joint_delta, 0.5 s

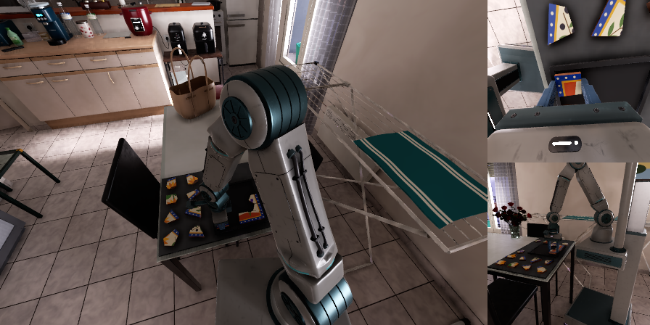R joints -31 27 10 136 -14 18 -48, 325 223 808, 0 0 -100, 98 20 0, 48. Torso joints 480. Base. Camera 3 147 1490, 68 -3 -74, -4 -100 0

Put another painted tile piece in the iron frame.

R487516490501493482510495 B500500500
